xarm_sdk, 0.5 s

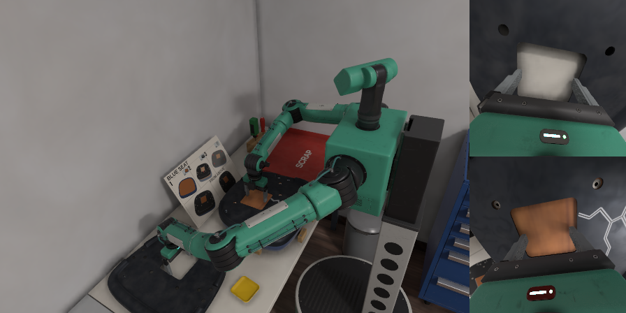R 505 45 829, 1 -1 -100, -100 0 -1, 88. L 639 495 761, 0 0 -100, 3 100 0, 105. Base. Camera -120 1047 1877, 49 -67 -56, -84 -53 -10
right.set_servo_cartesian([505.3, 45.4, 828.9, -179.2, -0.7, -90.0])
right.set_gripper_position(679)
left.set_servo_cartesian([639.3, 494.9, 760.8, -180.0, 0.0, 178.3])
left.set_gripper_position(814)
base.move(0.0, 0.0, 0.0)

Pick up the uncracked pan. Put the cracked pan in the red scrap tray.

right.set_servo_cartesian([505.1, 45.3, 819.4, -179.1, -0.7, -90.0])
left.set_servo_cartesian([639.9, 494.7, 761.3, -180.1, 0.0, 178.3])
left.set_gripper_position(850)
base.move(0.1, -0.1, 0.0)
